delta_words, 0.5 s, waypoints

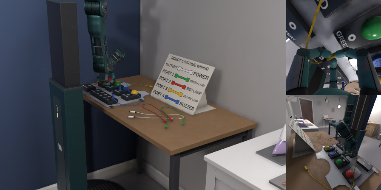R -245 774 2420, -13 99 -9, 90 8 -44, 12, tips 0 -15 135, 12 7 135, -12 7 135. Base. Camera 825, 0 33 94, 100 0 0

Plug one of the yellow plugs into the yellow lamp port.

R right 1 down 9 away 1 cw 1 close 12t500503498i496497497m505495495
